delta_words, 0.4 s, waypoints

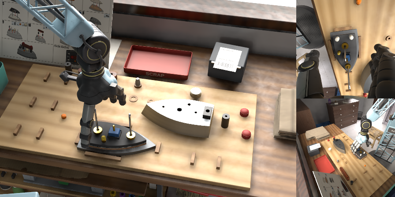R -155 975 900, 1 100 0, 38 -1 93, 152, tips 0 -92 176, 30 91 178, 0 90 178, -30 90 178. Base. Camera 1088, -1 71 71, 100 2 0

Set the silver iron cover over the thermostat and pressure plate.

R up 43 away 1 cw 1 close 22t500515500i500485501m500485500r500486501 B500500500
